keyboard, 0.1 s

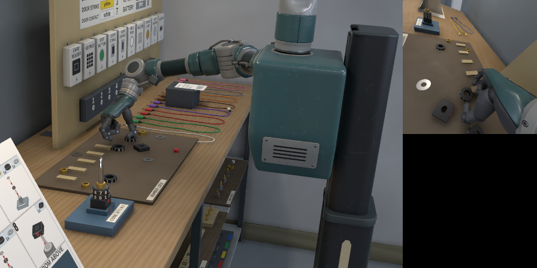R -206 572 1569, 16 96 -23, -75 -3 -66, 30, tips 15 16 107, 16 79 107, 7 43 74, -10 40 66, -22 39 60. Base. Camera 605, 2 32 95, 100 -6 0

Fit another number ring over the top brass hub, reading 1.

-
